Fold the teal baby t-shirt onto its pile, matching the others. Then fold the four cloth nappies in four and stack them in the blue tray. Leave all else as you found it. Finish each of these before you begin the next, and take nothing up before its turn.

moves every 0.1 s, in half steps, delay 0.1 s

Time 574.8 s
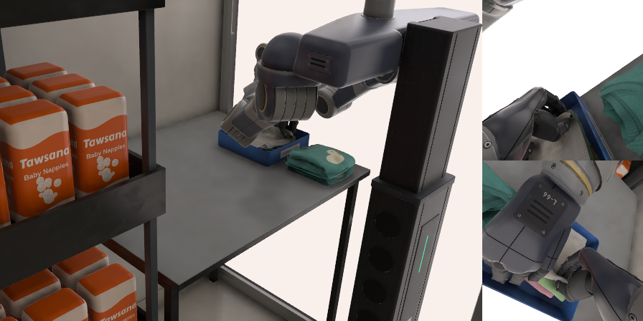C525 R528673684529591529436541435011t515535624i521561625m504562625r487561622l472563609e575631632 L548674665514598517435522427012t515465624i521438625m504439625r487438622l473436610e508626564

R504488500t500497500i500503500m500502500r500503500l500503500 L504488498502500498500t500502500m500498500
R506482501502500498500m500501500 L504482498504498496500r500499500
R506478501504500496500 L502478500504498496500
R504476500504500496500m500501500 L502476500507500495500t500501500m500499500l500499500
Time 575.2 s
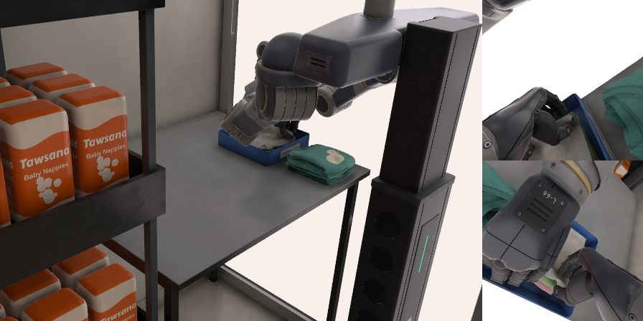C525 R529671685529591530436542436022t515528624i521565625m504565626r487565622l472567609e575630633 L549673666515597518435523427022t515472624i521435626m504435625r487435622l473433610e508626564

R504476502504500496500 L504478500507500495500
R504476500502500496500 L502478496505500494500e490498497
R500464496 L491472487504500496500
R495452491 L480466476
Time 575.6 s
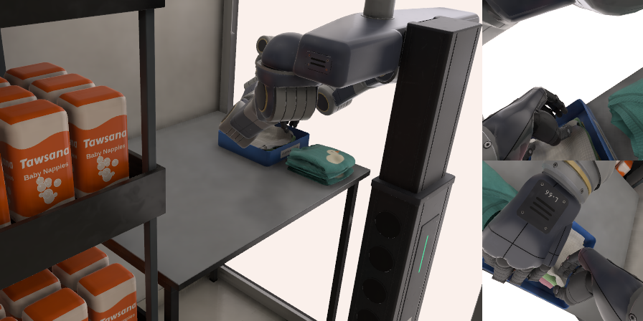C525 R530666686532589532437545437023t515528625i521565625m504565626r487566622l472568609e575629634 L550668667519596522437529428023t515472624i521435626m504434626r487434622l473432610e507627563

R491448489 L475466469502498498500
R493450489 L475466471
R497468492 L486480481
hold
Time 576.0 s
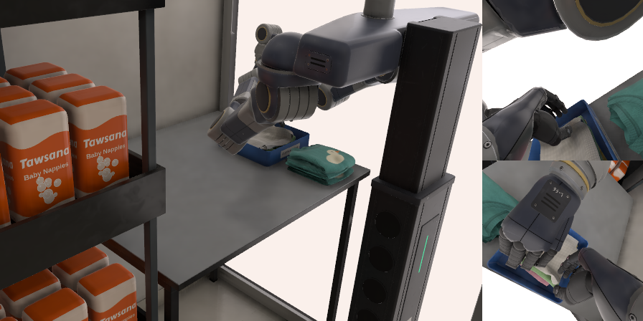C525 R529656684532589532437545437023t515528625i521565625m504565626r487566622l472568609e573625635 L545661662520595524438531428023t515473624i521435626m504434626r487434622l473432610e500630558

R500498498
hold
L498498496
L491494487
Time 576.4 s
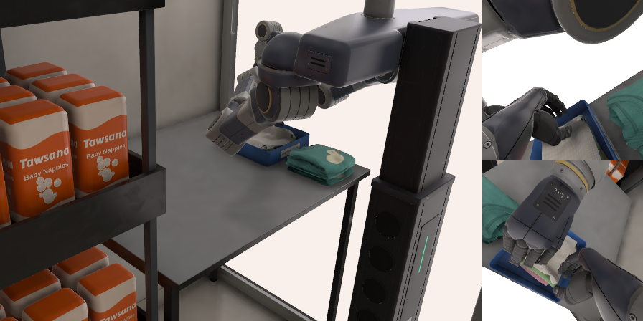C525 R529655684532589532437545437023t515528625i521565625m504565626r487566622l472568609e573625635 L544660661520595524438531428023t515473624i521435626m504434626r487434622l473432610e499630557

L486492479500498500500
L484492476
L482492476
L482492478
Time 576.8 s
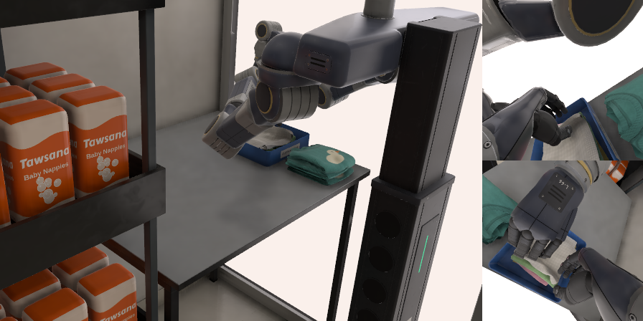C525 R529655684532589532437545437023t515528625i521565625m504565626r487566622l472568609e573625635 L542659658519595524438531428023t515473624i521435626m504434626r487434622l473432610e497632555

R500496498500502500500 L482492474
R498488496498510502500 L470486461498498502500
R495478491495518506500 L457482446498496502500e466516458
R493476489495522508500 L452482437498494502500
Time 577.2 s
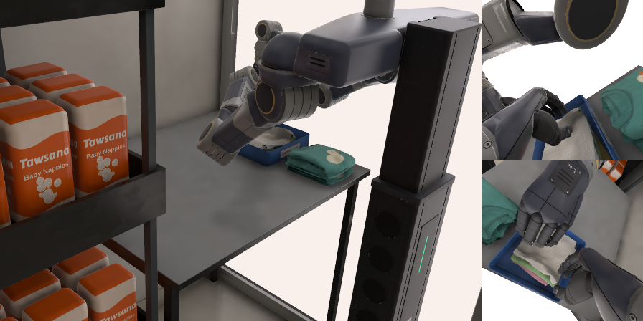C525 R529654684533590530435544438023t515528625i521565625m504565626r487566622l472568609e573625636 L537657652519595523439530427023t515473624i521435626m504434626r487434622l473432610e493635549

R493478489495524508500 L452482437498494502500
R493482489495528508500 L454484441498494502500
R493486487495528510500 L453486443498492500500
R493490487495528510500 L453490443498492500500
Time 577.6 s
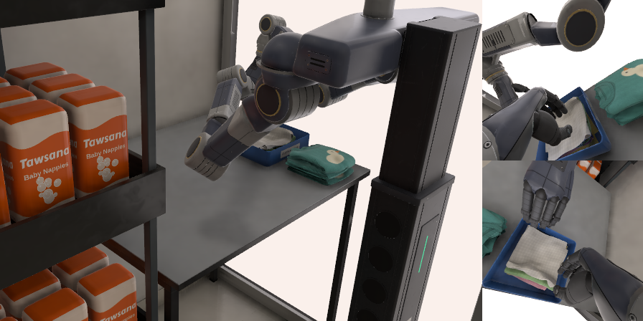C525 R527649682532592521422538450023t515528625i521565625m504565626r487566622l472568609e572625635 L526653639517596524442529424023t515473624i521435626m504434626r487434622l473432610e488640538

R493490487495530510500 L453490445498492500500
R493490485497532510500 L453492447498492500500
R494490483497532510500 L453494447498490500500e494514455
R494492483497530510500 L455494447500488500500e497514453
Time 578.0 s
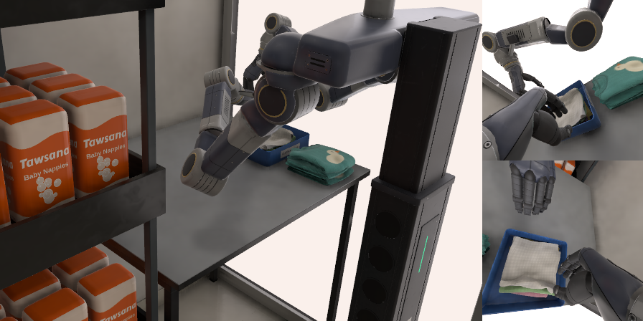C525 R525648679528595510410530468023t515528625i521565625m504565626r487566622l472568609e572628633 L516651628515596524447528420023t515473624i521435626m504434626r487434622l473432610e487644527

R493494485499532510500 L455494449500488500500e504516456
R495494485499532510500 L455494449498486500500
R495494485499532510500 L457496452498484502500
R497496486501532508500 L457496452500482502500
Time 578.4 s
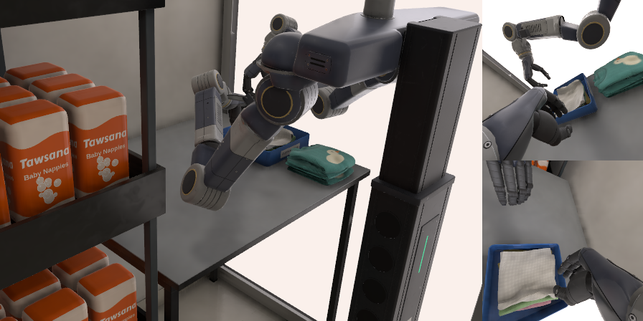C525 R523646676523597502403523491023t515528625i521565625m504565626r487566622l472568609e572633629 L506650616513596525456528415023t515473624i521435626m504434626r487434622l473432610e488648517

R497496486501532508500 L457496452500482500500
R497496486501532510500 L457496452500480500500
R497496486501534510500 L458496454500480500500
R498498484503534508500 L458496454498478500500
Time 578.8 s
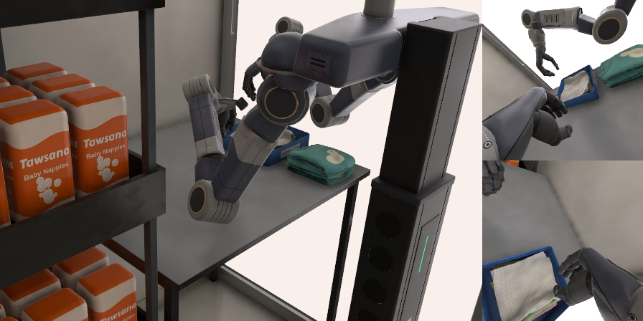C525 R522646673515599498402516515023t515528625i521565625m504565626r487566622l472568609e573638624 L496650606509596527468529410023t515473624i521435626m504434626r487434622l473432610e494653508

R499498486503534508500 L458496454498476500500
R500496484503534508500 L460498456500476500500
R499496486503534508500 L464498458500476500500
R499498488503528506500 L471498465498480500500
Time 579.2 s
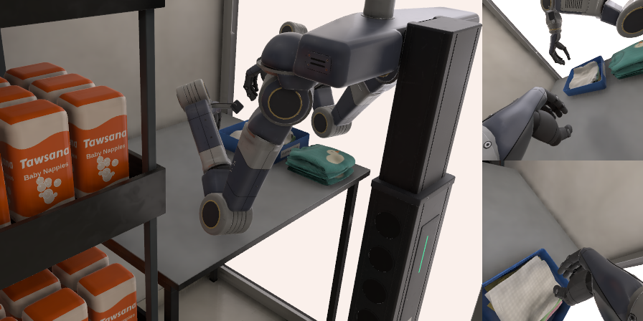C525 R521645670508600497409509540023t515528625i521565625m504565626r487566622l472568609e574643617 L487649596505596528485529405023t515473624i521435626m504434626r487434622l473432610e501656503

R499500490504520504500 L476498474498486502500
R501500492504518502500 L480500480500486502500
R501498492502516502500 L484500482500488500500
R501498492502514502500 L491498487500492500500
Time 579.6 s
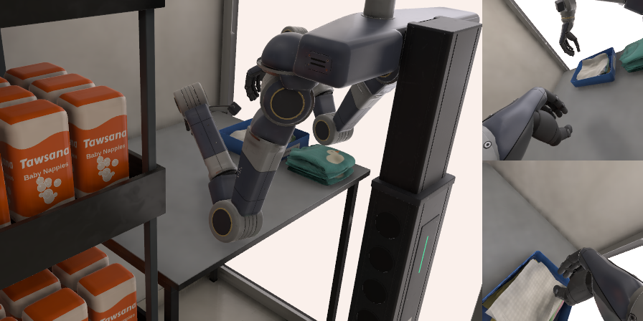C525 R521645668504600498418504557023t515528625i521565625m504565626r487566622l472568609e575647613 L481649590500596528497528404023t515473624i521435626m504434626r487434622l473432610e506658501

R501498492502514502500
R501498492502512502500
R501500494502512502500
R501500494502512502500
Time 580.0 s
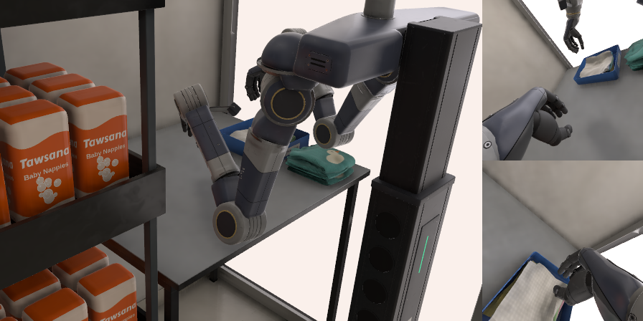C525 R521645667502600499424502565023t515528625i521565625m504565626r487566622l472568609e575648611 L480649589500596528501528404023t515473624i521435626m504434626r487434622l473432610e507658501

R503498494502510502500
R502498496502506500500
hold
hold
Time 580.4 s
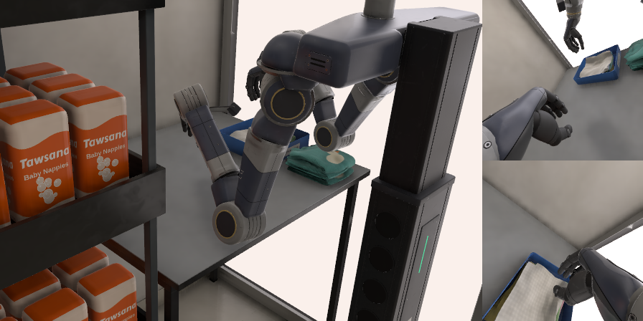C525 R521645666500600500429500570023t515528625i521565625m504565626r487566622l472568609e575649609 L480649589500596528501528404023t515473624i521435626m504434626r487434622l473432610e507658501

hold
hold
R506490482504500502500t500497500i500503500m500503500r500503500l500503500 L497494488500494500500t500502500i500497500m500498500r500497500l500497500
R511484469505500507500i500504500m500504500r500504500l500504500 L492490477502490500500t500504500i500495500m500496500r500495500l500496500
R514482461505500507500t500495500i500505500m500505500r500505500l500505500 L491490471502488500500t500504500i500495500m500495500r500495500l500495500
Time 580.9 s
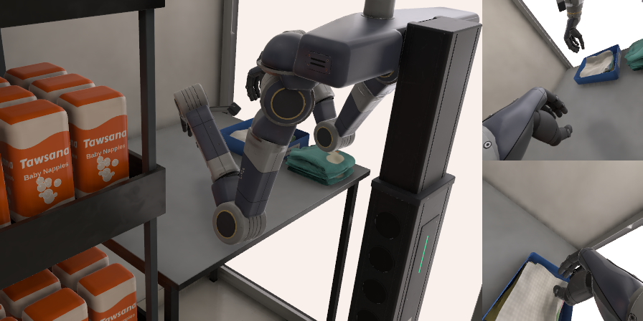C525 R521645665500600501429499570024t515528625i521566625m504566626r487567622l472568609e576649608 L479649588499596528502528404024t515473624i521434626m504434626r487434622l473431610e508658500

R514480461506500505500t500497500i500503500m500503500r500503500 L491490471502488500500t500503500
R514482463506500505500t500495500i500504500m500504500r500504500l500505500 L491490473502486500500t500504500i500496500m500496500r500496500l500496500
R514482463505500507500t500497500l500503500 L490490475502486500500
R514482463505500507500t500495500i500505500m500505500r500505500l500505500 L490488475502488500500t500505500i500495500m500495500r500495500l500495500
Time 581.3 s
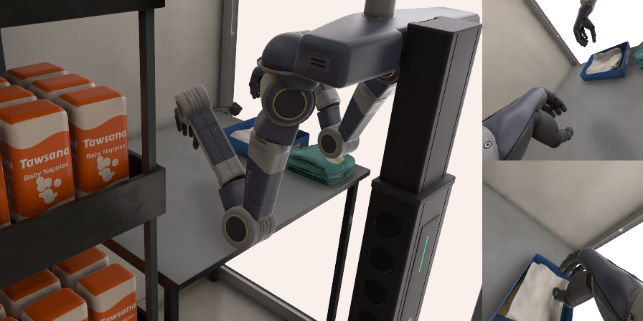C525 R524641657495600506429493570034t515523625i521571625m504571626r487572622l472574609e578652604 L477646582496595530512530405034t515477624i521429626m504428626r487428622l473426610e513659500

R514482463506500505500t500497500i500503500m500503500r500503500l500502500 L493488473502488500500i500497500m500497500r500497500l500497500
R514482463506500505500t500494500i500505500m500505500r500505500l500505500 L493490473502488500500t500505500i500495500m500495500r500495500l500495499
R514482463506500505500t501497500i500502500m500502500r500502500l500502500 L491490473502488500500i500497500m500497500r500497500l500497499
R514482463505500507500t501494500i500505500m500505500r500505500l500506500 L490488475502488500500t500506500i500495500m500495500r500495500l500495500
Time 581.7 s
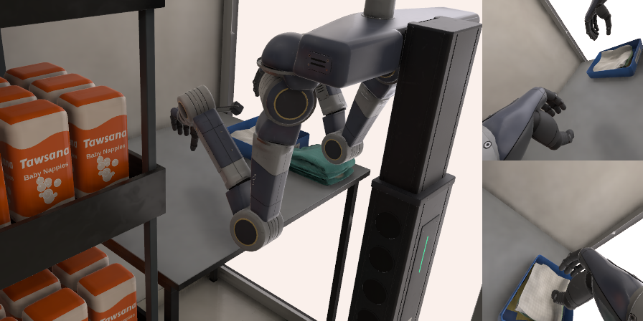C525 R526637649491599510430486570043t514518625i521576625m504576626r487577622l472578609e581654600 L475644577493595531521531407044t515482624i521424626m504424626r487423622l473421610e517660499

R514482463503500506500t500497500i500503500m500503500r500503500l500503500 L490490475502488500500t500503500i500497500m500497500r500497500l500497500
R514482463504500504500t500494500i500506500m500506500r500506500l500506500 L493490473502486502500t500505500i500495500m500495500r500495500l500495500
R514482463506500505500t500497500i500503500m500503500r500503500l500502500 L493490473500486502500i500497500m500497500r500497500l500498500
R514482463505500507500t500494500i500506500m500506500r500506500l501503500 L492488475502488500500t500506500i500495500m500495500r500495500l500495500
